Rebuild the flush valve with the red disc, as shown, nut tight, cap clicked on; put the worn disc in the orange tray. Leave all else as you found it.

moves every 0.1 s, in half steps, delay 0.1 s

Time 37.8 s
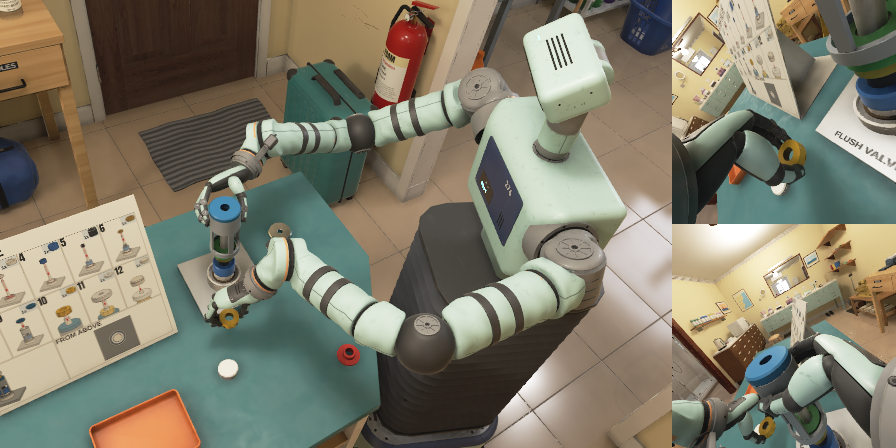C549 R481719433521526406402500479052t512505605i518570606m503571605e550735521 L489762400500600500594500534031t513484604i518440605m504440605e567699361

R504482500 L505560496t500497500i500502500m500501500e496532512
L504536499t500501500i500499500m500499500
R503496501 L503514501t500501500m500498500
L503502501t500502500i500498500m500498500
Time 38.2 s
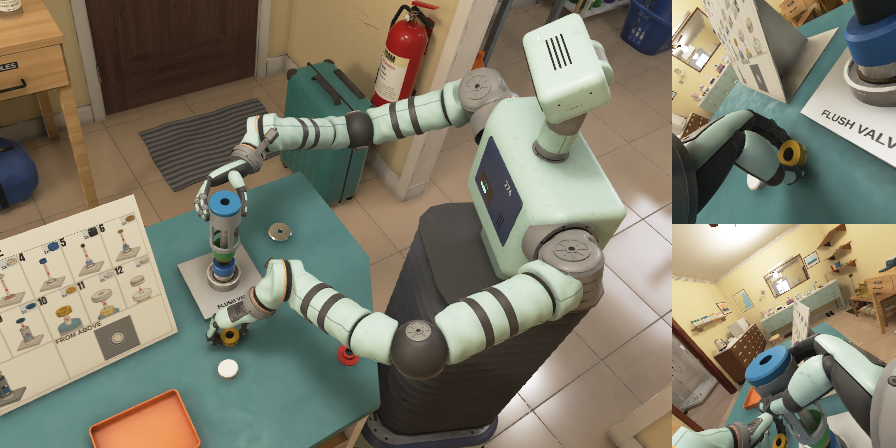C549 R482717433521526406402500479052t512505605i518570606m503571605e549735522 L489772399500600500594500534034t513486604i518439606m504439606e567704363

Lt500502500i500497500m500497500
L503494501t500505500i500493500m500493500
L503482501t500508500i500491500m500490500
L503470501t500506500
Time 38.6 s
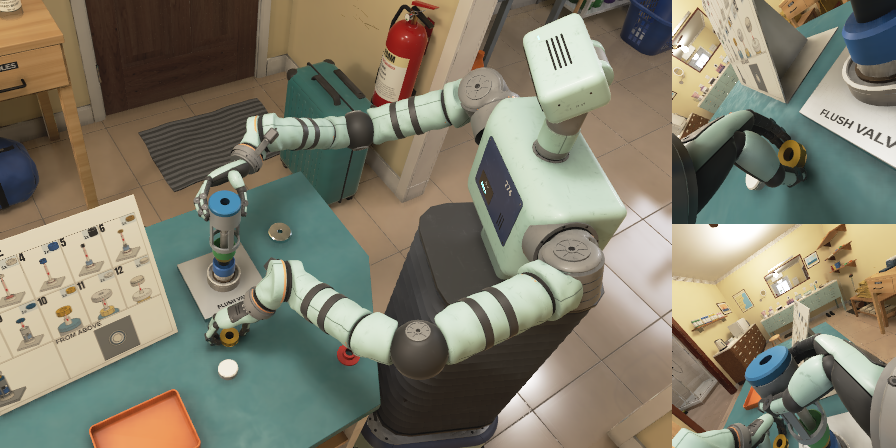C549 R482717433521526406402500478052t512505605i518570606m503571605e549735522 L489771400500600500594500534044t513490605i518433606m504433606e567703362

L503464501
L503466501t500501500
L502478499
hold
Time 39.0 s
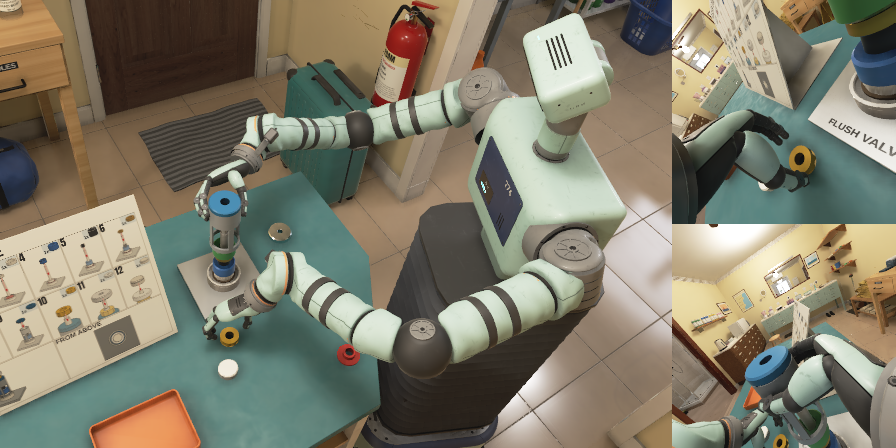C549 R482717433521526406402500478052t512505605i518570606m503571605e549735522 L489765400500600500594500534052t512493605i518429606m504428606e567700361

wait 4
L503496501
hold
hold
R503484501 L499490509508500503500t500505500i500494500m500494500
R503468501 L498486518517502504500
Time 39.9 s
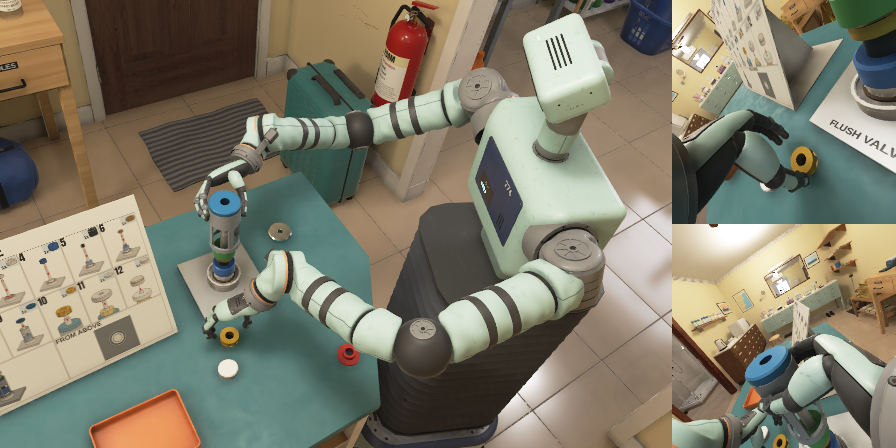C549 R481716433521526406402500479052t512505605i518570606m503571605e549734522 L488764400499600503594500534054t512494605i518428606m504427606e567700361

R504446500 L498484518526504507500
R504430500 L500484515533506508500
R504430500 L499486513536506509500
R509440501 L499486513536506509500
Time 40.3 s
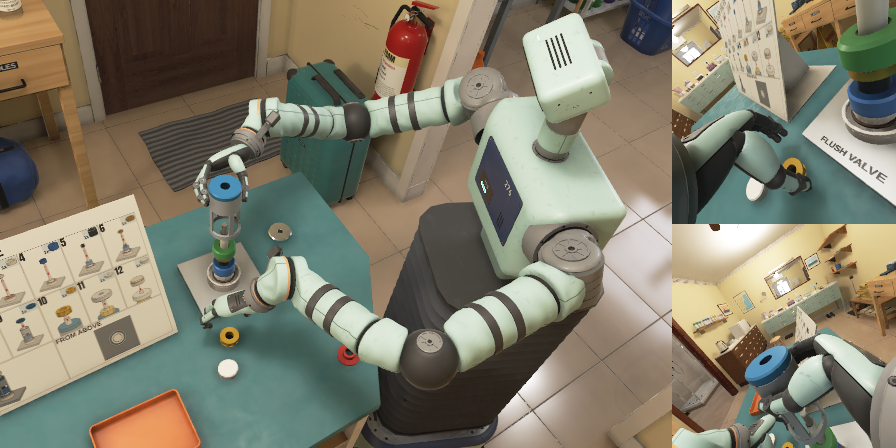C549 R482703433521526406402500478052t512505605i518570606m503571605e545727522 L487762405494597526595498530062t512498605i518423606m504423606e571702356

R523458508e496490506 L497486514536506509500
R539476517500498500500e507508517 L498486516536506509500
R555502525500496500500 L498486518536506509500
R566528532500492500500 L498488518536506509500
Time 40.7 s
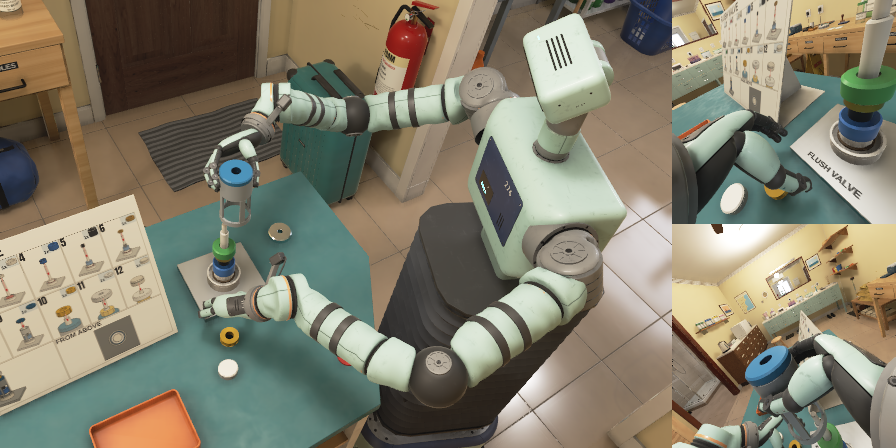C549 R489699436522526406403500478052t512505605i518570606m503571605e547728527 L486759409490585551597497525063t512498605i518423606m504423606e575706352

R571552532498490501500 L498488518536506509500
R568570531498490501500 L498488518536508509500
R560582526500490500500 L498490516536506509500
R552588522500490500500 L498488516536506509500
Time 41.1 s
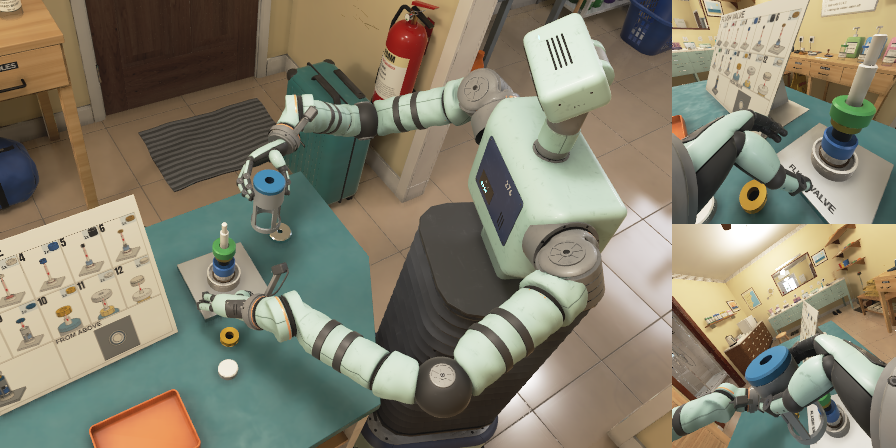C549 R504713442527526407404499472052t512505605i518570606m503571605e557741537 L485756414488568573598497519063t512498605i518423606m504423606e577712351

R544592519500490500500 L498488518534506510500
R539594517500490500500e556550510 L497488519534506510500
R531596513500490500500e554546500 L497488519529504508500
R523596510500490500500e548538496 L498488518522504506500
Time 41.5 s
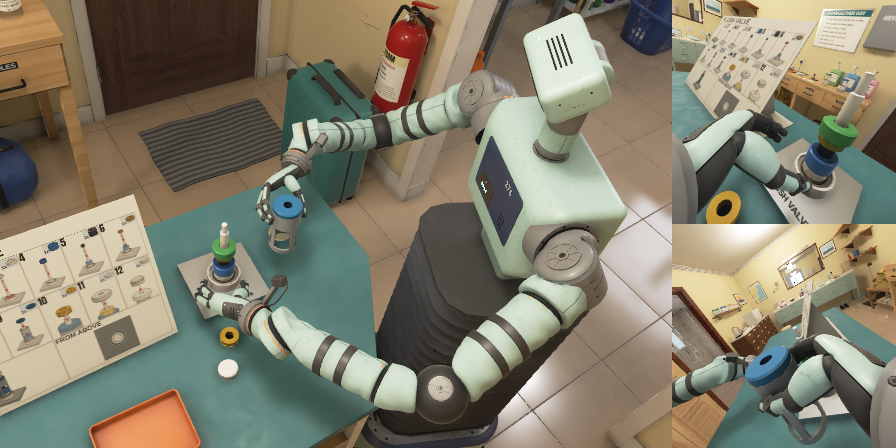C549 R512735446534525409406499465052t512505605i518570606m503571605e570752540 L484753418487547587599499515063t512498605i518423606m504423606e580724354

R516584507e536528492 L501490513512502504500
R510568504t501513499i499493499m501494499e526522490
R505546502502498499500t500505500i500498500m500498500e517516489
R504528500t500499500i500501500m500501500e509508490
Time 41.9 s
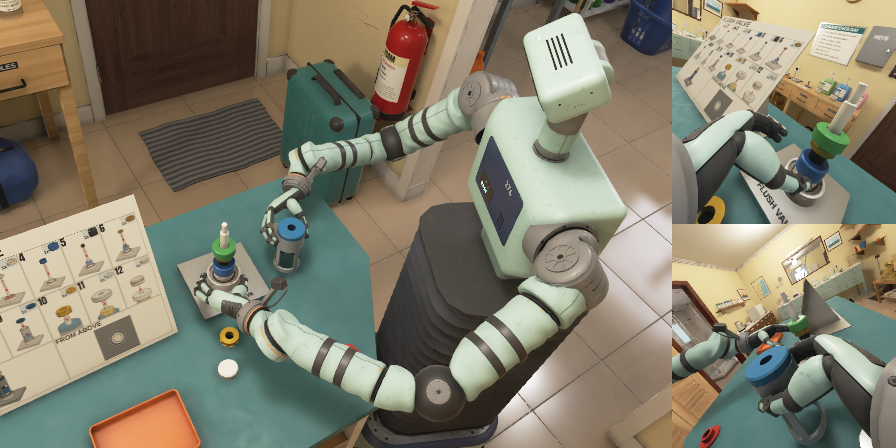C549 R514751447536525410407499462053t512505605i517570605m503571605e577757538 L483752419488542590599500514063t512498605i518423606m504423606e580727356

R502514499t500499500i500501500e502504495
Rt500498500i500502500m500502500e499500498
Rt500498500i500502500m500503500
R503496501t500495500i500507500m500507500
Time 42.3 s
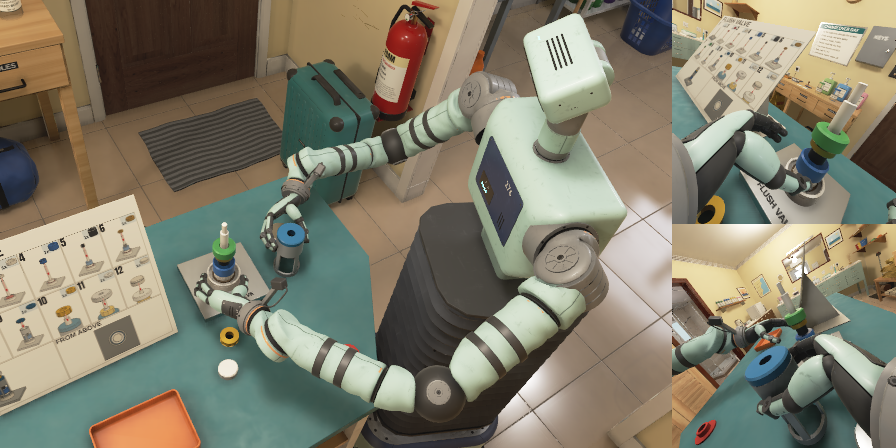C549 R514753447537526411407500462058t512502605i518573605m503573606e578758538 L483752419488542590599500514063t512498605i518423606m504423606e580727356

Rt500492500i500510500m500509500
R501496504t501494500
R496492512t501497500
R491490525
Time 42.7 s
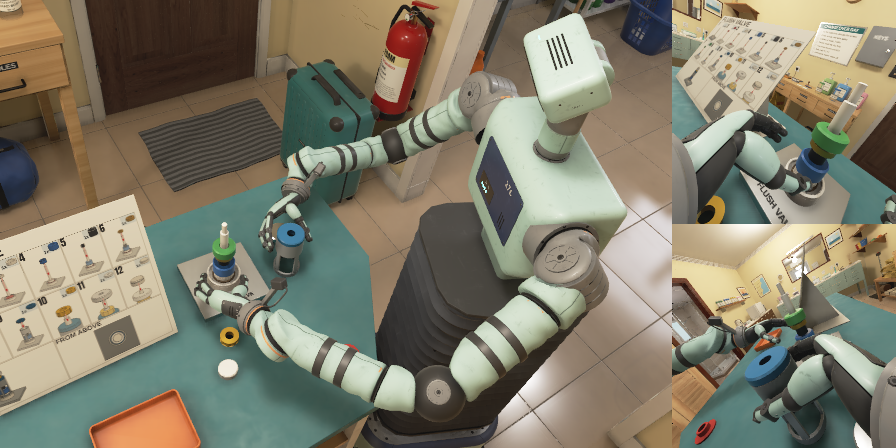C549 R514752448537526411408500462074t513495605i518582606m503582606e578758538 L483752419488542590599500514063t512498605i518423606m504423606e580727356

R485486543
R481482555
R482482548
R489486532
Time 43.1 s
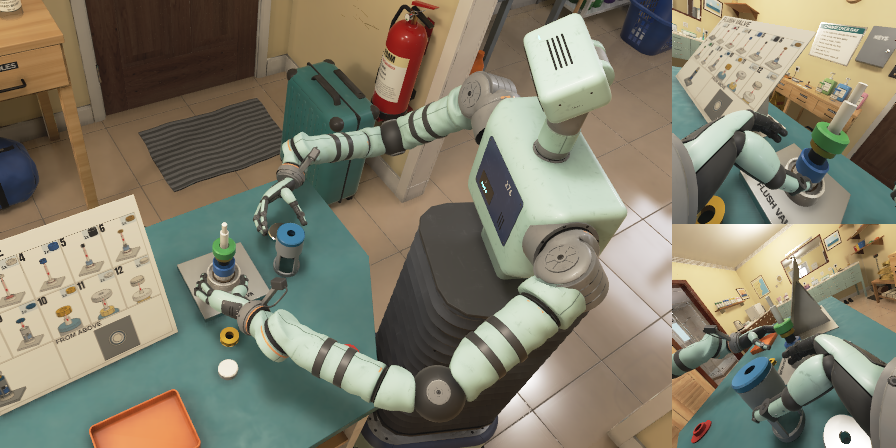C549 R510750458537526411407500462074t513495605i518583605m503582606e577755544 L483752419488542590599500514063t512498605i518423606m504423606e580727356

R496492517
hold
hold
hold
L503502512
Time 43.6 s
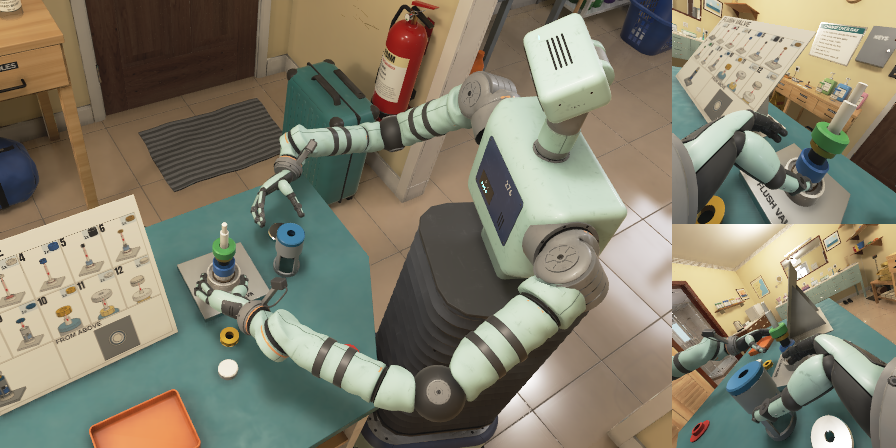C549 R509749460537526411407500462074t513495605i518583605m503582606e576754545 L483752419488542590599500514063t512498605i518423606m504423606e580727356

L500508526
L498514539
L498518548t500497500i500502500m500502500
L497516542t500492500i500508500m500508500
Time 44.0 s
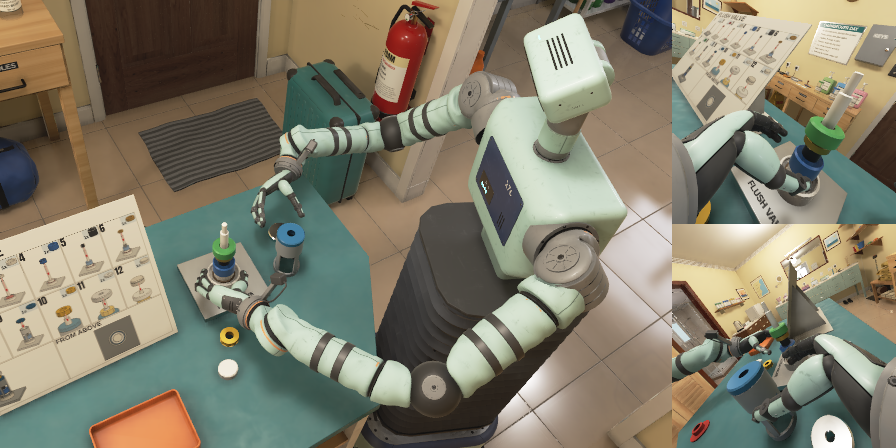C549 R509749460537526411407500462074t513495605i518583605m503582606e576754545 L483756426488542590599500514063t512498605i518423606m504423606e578729361

L499510530t500488500i500511500m500512500
L500504517t500489500i500511500m500512500
Lt500498500i500501500m500501500
Lt501493499i500504499m500502499
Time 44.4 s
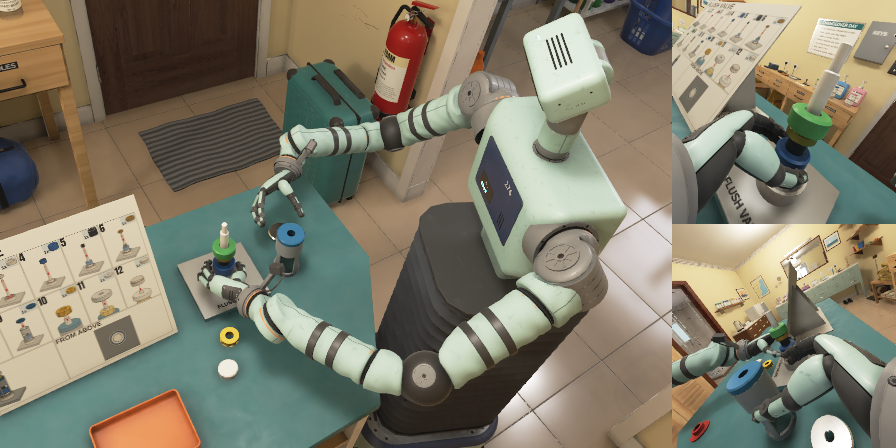C549 R509749460537526411407500462074t513495605i518583605m503582606e576754545 L482758431488542590599500514041t513488605i518434606m504434606e576729364

Lt501487498i499507499m500503499
Lt501483497i499511498m500506498
Lm500505499
Lt501484497i500511498m500506499
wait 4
L504494499
L504486499
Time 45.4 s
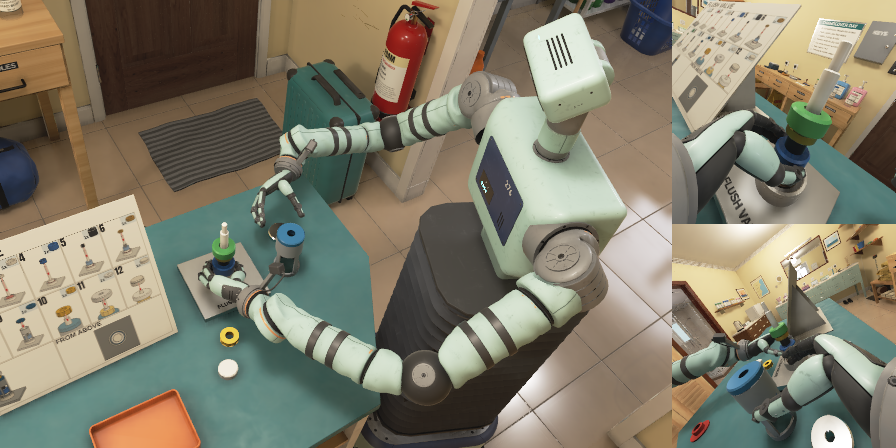C549 R509749460537526411407500462074t513495605i518583605m503582606e576754545 L482758431488542590599500514038t513485604i518435605m503435605e576729363

L504476500
L502460499
L502440499e486448480
L504422499
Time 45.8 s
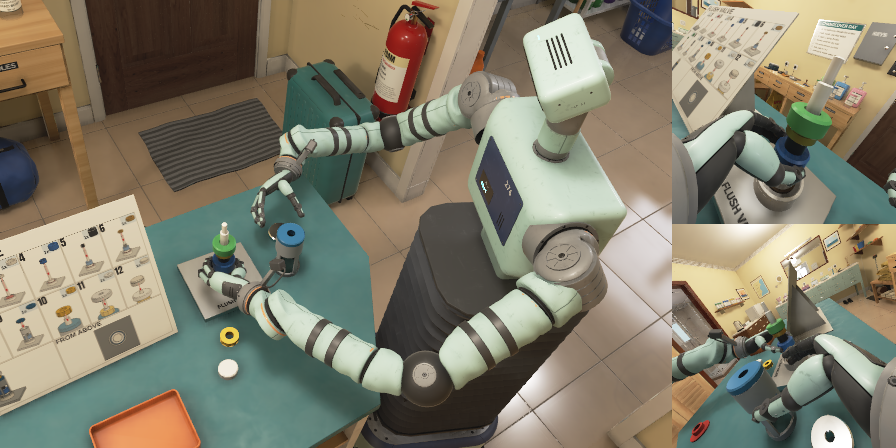C549 R509749460537526411407500462074t513495605i518583605m503582606e576754545 L482752431488542590599500514038t512485604i518435605m503435605e574722360

L504408500
L504400500
L504400500
L504412500
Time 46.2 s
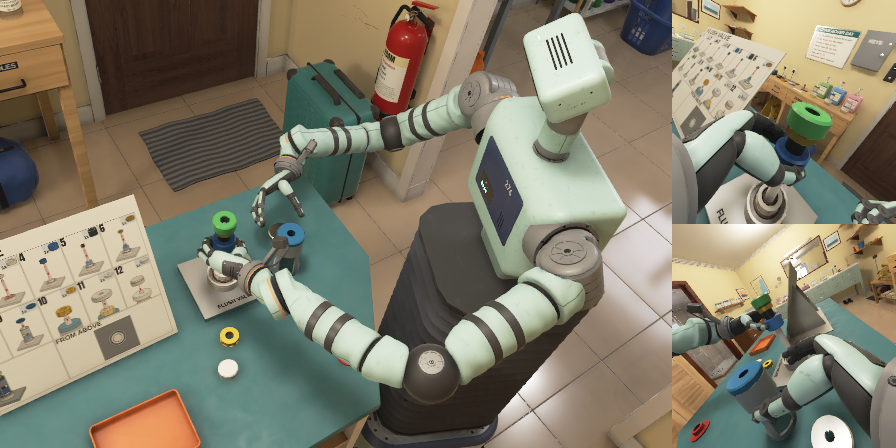C549 R509749460537526411407500462074t513495605i518583605m503582606e576754545 L482733431487542590599500514038t512485604i518436605m503435605e572704355

L504428500
L504448500
L504468500
L503482501
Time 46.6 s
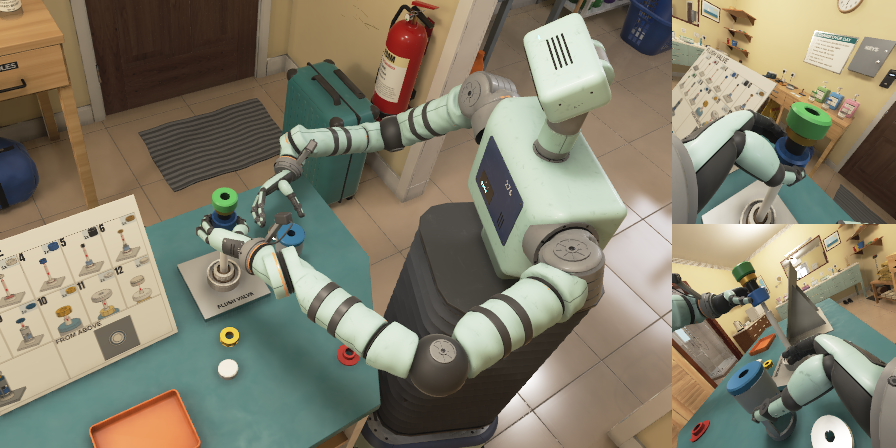C549 R509749460537526411407500462074t513495605i518583605m503582606e576754545 L482720431488542590599500514038t512485604i518436605m503435605e572697354

hold
hold
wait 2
Rt500499500i499502500m500489498
Rt500497499i497504499m501465485 L504496500
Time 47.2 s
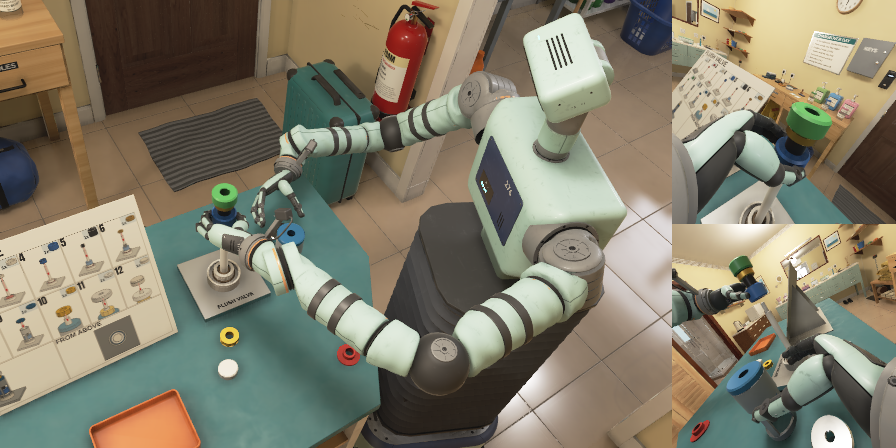C549 R509749460537526411407500462074t513495605i518583605m503582606e576754545 L482719431488542590599500514038t512485604i518436605m503435605e572697354

Rt500495499i496505499m502459469
Rt500495499i496504499m502467460
Ri498503499
hold
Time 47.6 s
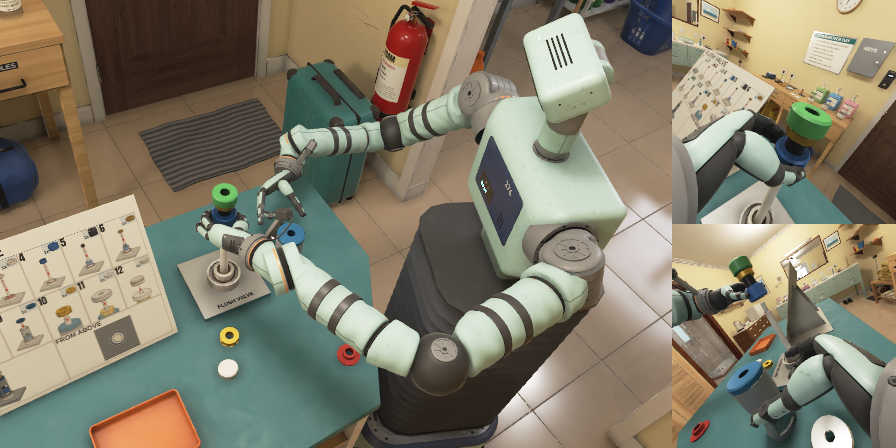C549 R509749460537526411407500462061t513490604i513588604m505539572e577754545 L482719431488542590599500514038t512485604i518436605m503435605e572697354

Rm500499495
hold
R495496498501500502500t500505501i500495501 L506492500
R481492495503502501500t500510501i500489501 L510484498500502500500
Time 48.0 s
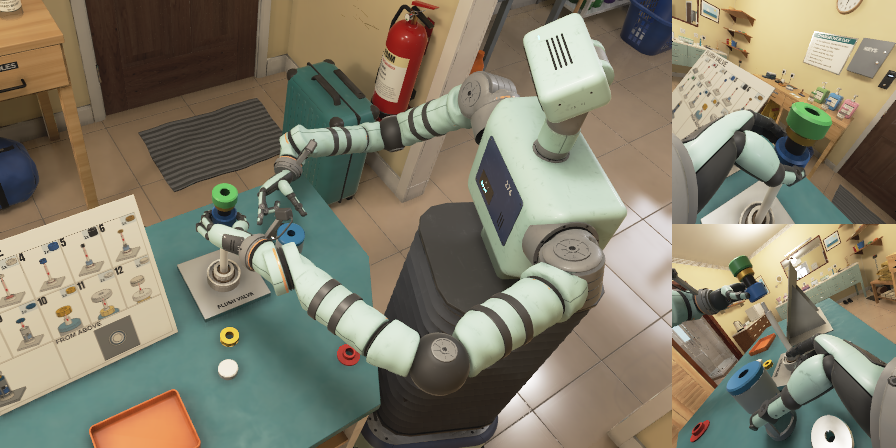C549 R508749460537526411407500462060t513490603i513589604m505537563e576754545 L482719431488542590599500514038t512485604i518436605m503435605e572697353

R460490490507506501500t500512501i500488501 L519482493500508500500
R435488483513510506500t500505501i500495501 L532488487500514500500
R418490472520514507500t500507501i500496501m500500499 L542498481500520500500
R412494464522516506500t500503500i500497500m500499500 L549510476500524500500
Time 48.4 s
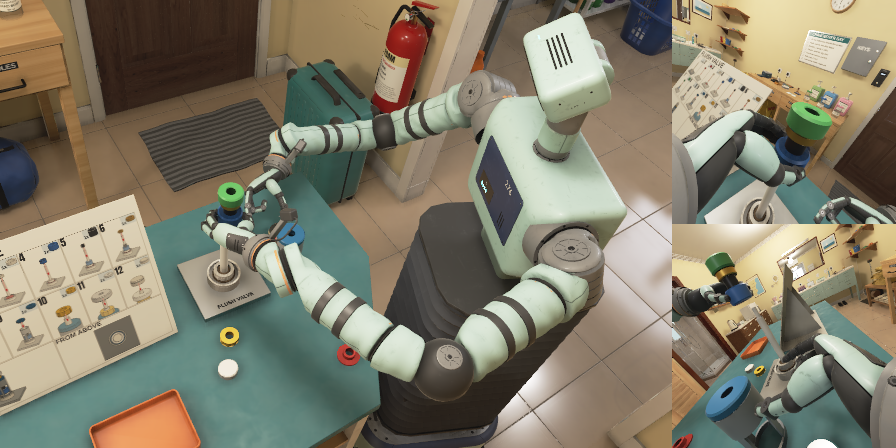C549 R497748457531533411406500467045t513500605i513578606m505537562e565748539 L487716429494543590600500506038t512485604i518436605m503435605e575701350

R422502456522516506500t500501499i500499499m500499500 L549522478502526499500
R441514448520514507500t500500499m500500501 L548528481502524499500
R464520452515512505500i500502499 L546534482500520500500
R485520463510508504500t500506500i500494500m500501499 L545538482500516500500
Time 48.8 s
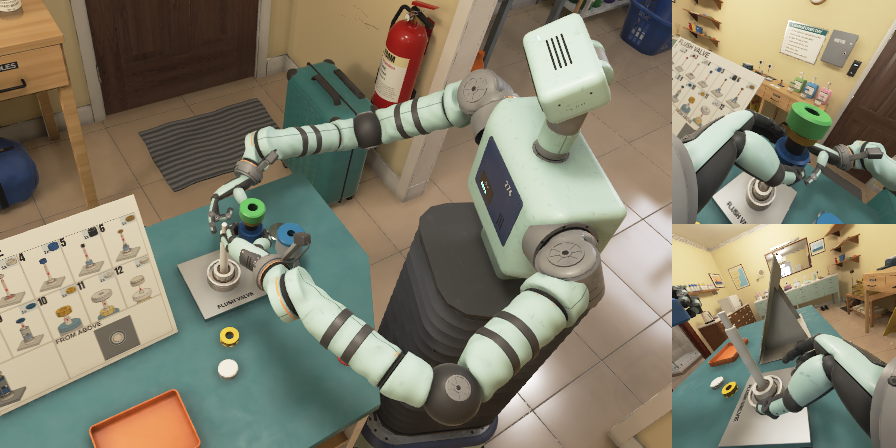C549 R481751447522547414403500476041t513503604i513576606m505536563e556742528 L497722424510542590599500489038t512485604i518436605m503435605e581711346

R497514477t500502500i500498500m500501500 L543540485500512500500
Rt500505500i500496500m500500499 L542542486
R504498500500502500500t500499500i500501500m500500501 L537544485t503483497
L536544488500498500500e531522486
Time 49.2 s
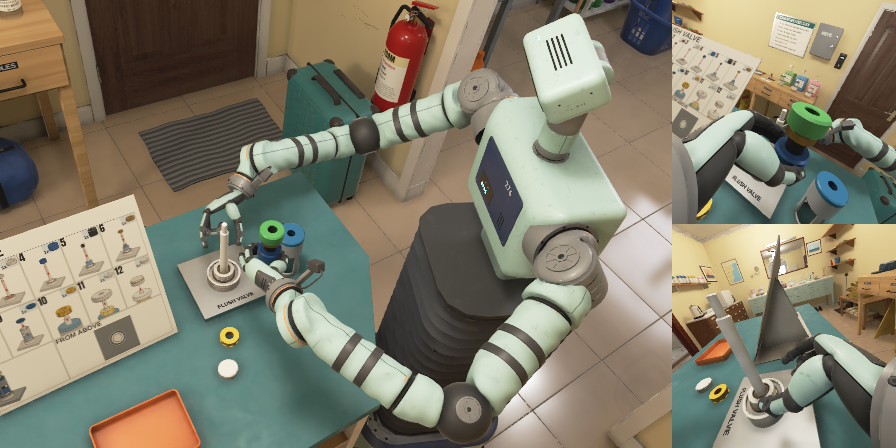C549 R479754443519550415402500478036t513506604i513573605m505537562e555742526 L506732420516542589598500482038t512485604i518436605m503435605e589718342

L536546488500496500500e533522485
L535548486500492500500e535522484
L533548487499490498500
L532548487499492498500
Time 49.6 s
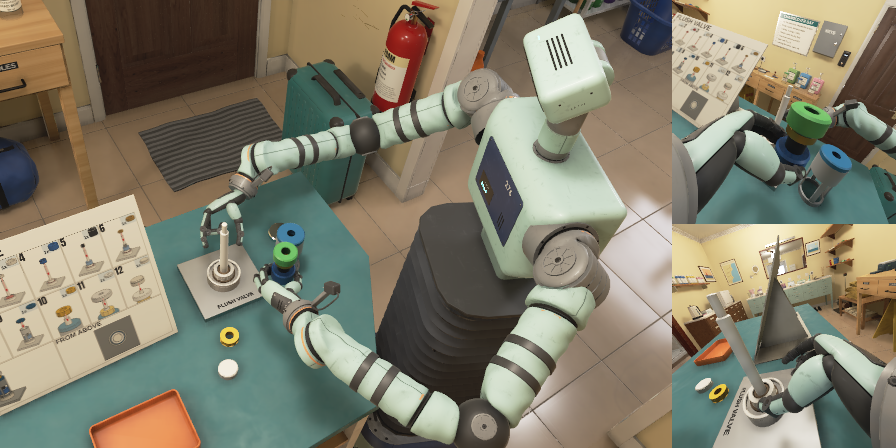C549 R479754443519550415402500479038t513505605i513574606m505537563e555742526 L514743417511542590599500487037t513485604i518435605m503435605e597722338

L529550491502492499500
L527550492500492500500
L525552492500494500500
L523554493500496500500
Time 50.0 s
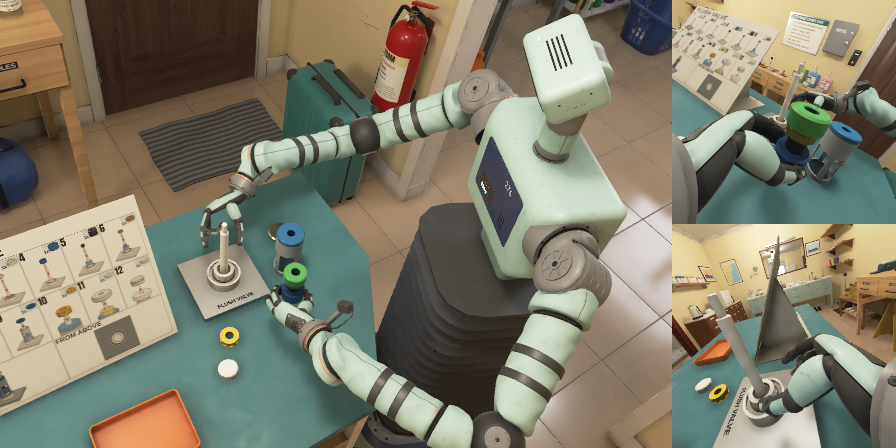C549 R479754443519550415402500479038t513505605i513574606m505537563e555742526 L519755415506542590600500493037t513485604i518435605m503435605e604729338

L517554495
L512552497
L508544499t500492499i500505500m500503500
L504532500t499500500i500501500m500501500
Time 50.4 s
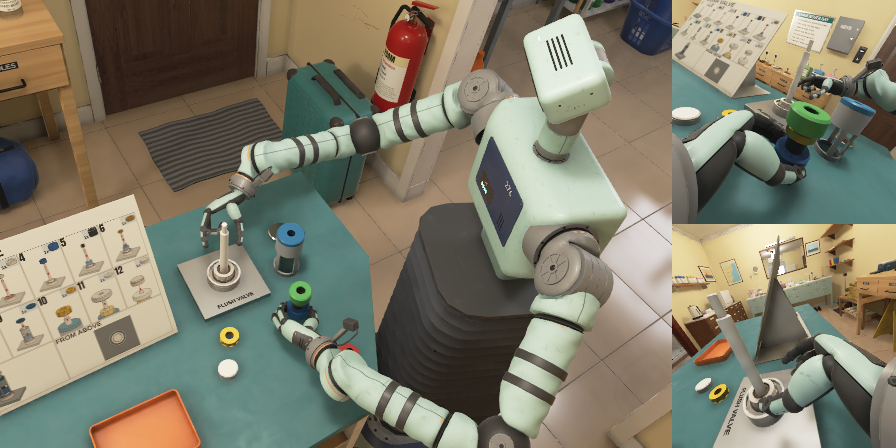C549 R479754443519550415402500479038t513505605i513574606m505537563e555742526 L522767413505542591600499495038t513485604i518435605m503435605e609738341

L503518501t500501500i500499500m500499500
L503504501500498500500t500502500i500499500m500498500
L503498501t501501500i500498500m500497500
Lt500502500i500497500m500497500
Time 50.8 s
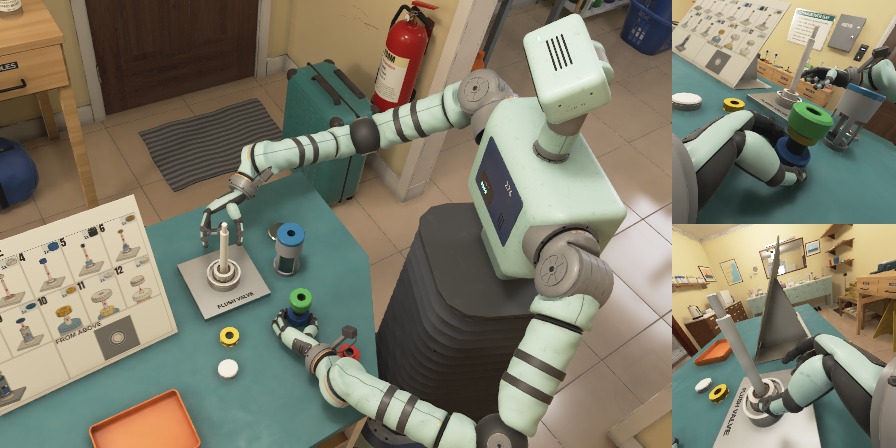C549 R479754443519550415402500479038t513505605i513574606m505537563e555742526 L523771413504542591600499495042t513488605i518434605m503433605e609739342

Lt500509500i500491500m500492500
Lt500511500i500490500m500491500
L500494496t500509500
L500488485m500495500
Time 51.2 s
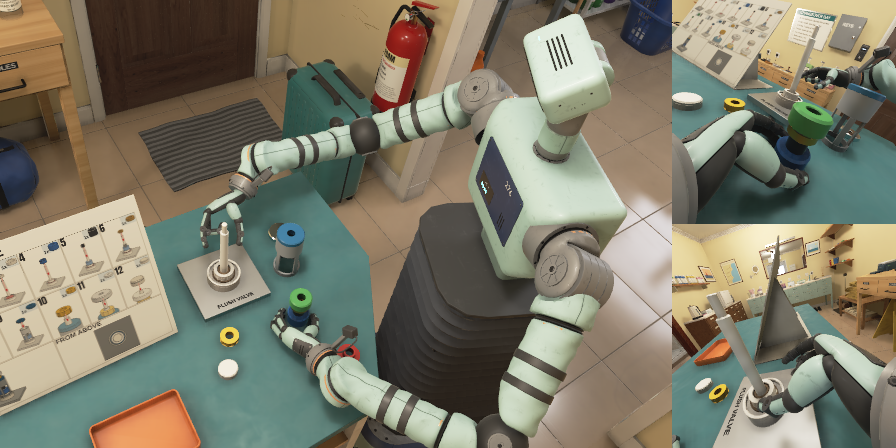C549 R479754443519550415402500479038t513505605i513574606m505537563e555742526 L522771413504542591600499496058t513496605i518425605m503425605e609739342

L501482470m500498500
L501476454
L500474452
L499478464
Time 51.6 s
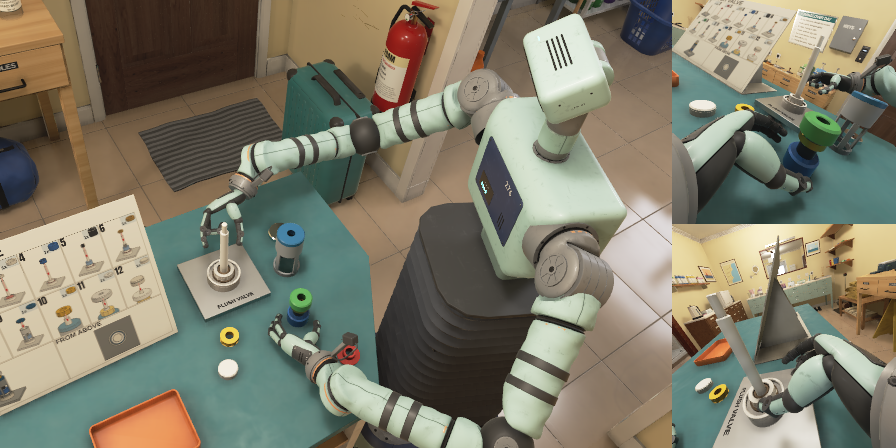C549 R479754443519550415402500479038t513505605i513574606m505537563e555742526 L522767405504542591600499496063t513499605i518423605m503423605e612737339

L501486480
L501492493
hold
hold
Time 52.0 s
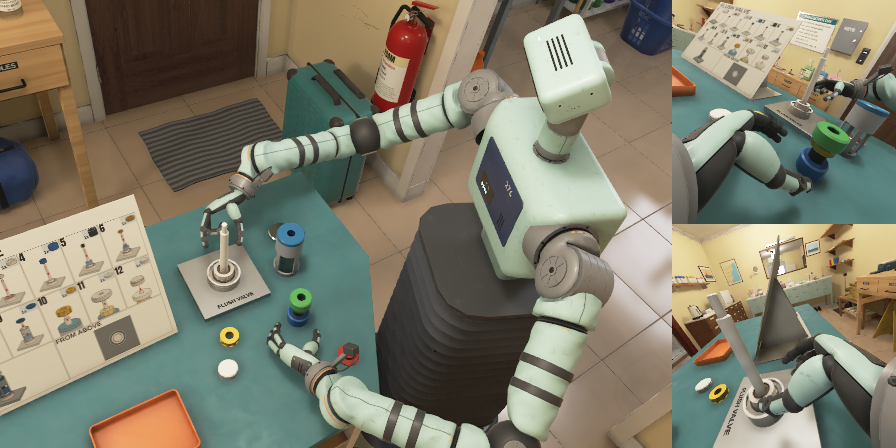C549 R479754443519550415402500479038t513505605i513574606m505537563e555742526 L522765401504542591600499496063t513499605i518423605m503423605e612736338

hold
hold
L501498504
R501496504
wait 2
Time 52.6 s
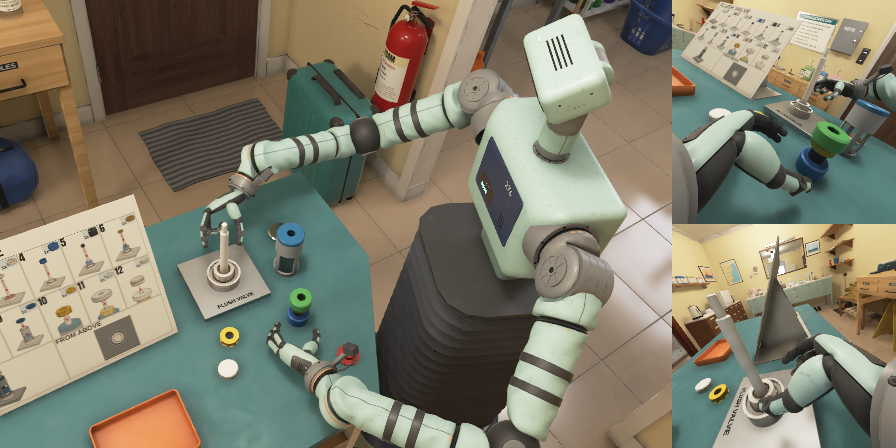C549 R479754443518550415402500479038t513505605i513574606m505537563e555742526 L522766401504542591600499496063t513499605i518423605m503423605e612736338

hold
R504502494
R505508485
R507512476
R511518468
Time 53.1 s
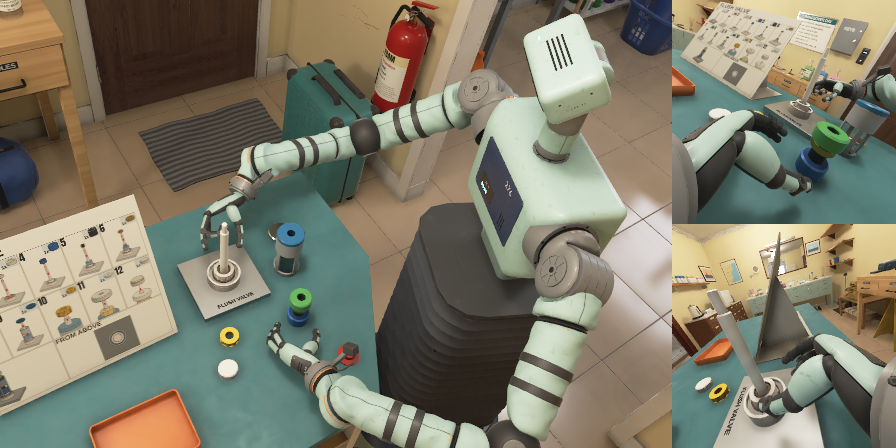C549 R480755441519550415402500479038t513505605i513574606m505537563e555743524 L522766401504542591600499496063t513499605i518423605m503423605e612736338

R510522466
R508522471t500502500i500498500
R506520483t500508500i500492500
R504516494t500512500i500489500
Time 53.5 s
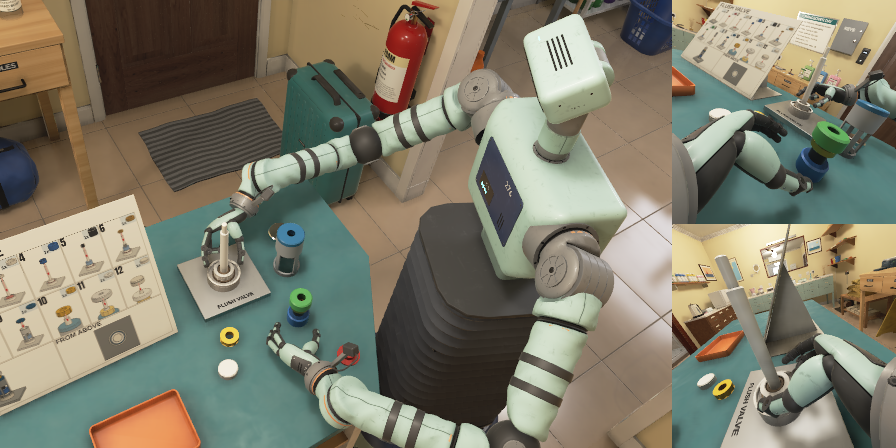C549 R481761434519550415402500478037t513506605i513573606m505537563e556744518 L522766401504542591600499496063t513499605i518423605m503423605e612736338

R503508501t500511500i500489500
Rt500502500i500497500m500500499
Rt500505499i500494499m500500497
Rt500506499i500493499
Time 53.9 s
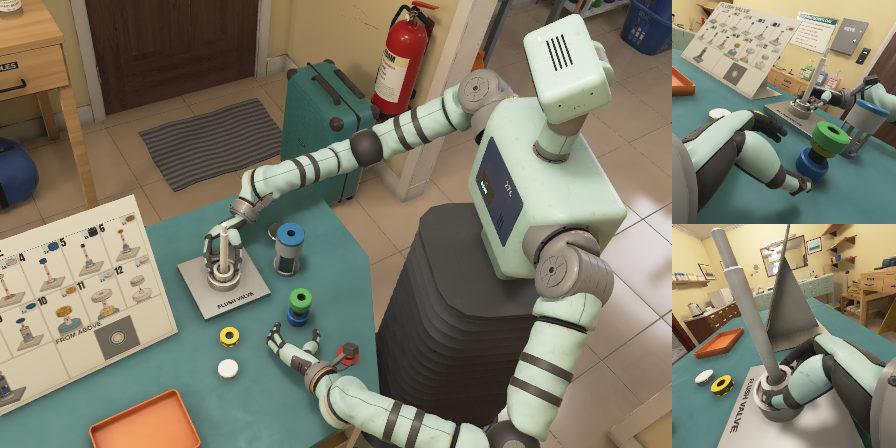C549 R481763433519550415402500479025t513513605i513565606m505537563e557745518 L522766401504542591600499496063t513499605i518423605m503423605e612736338

Rt500509499i500492499m500500497
Rt500509499i501492499m500500497
Ri501491499
R503494503m500500497
R503486501
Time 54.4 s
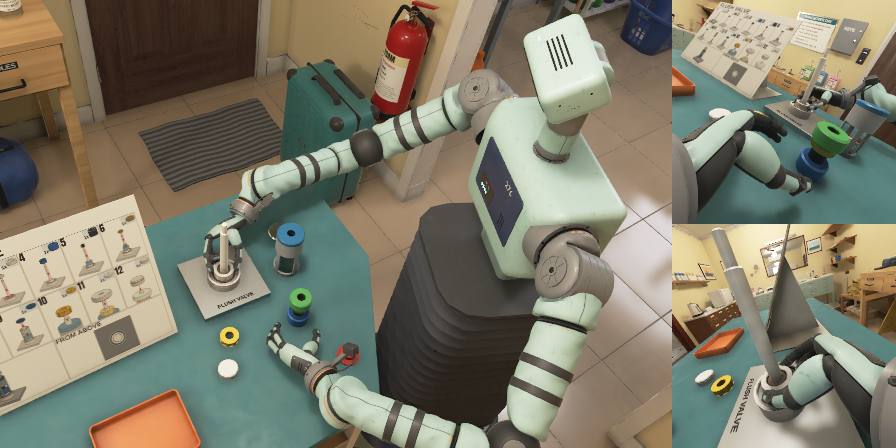C549 R481763433519550415402500479023t513514605i513563605m505537558e557745518 L522766401504542591600499496063t513499605i518423605m503423605e612736338

R503474501
R501454504m500500498
R501436504
R503418501
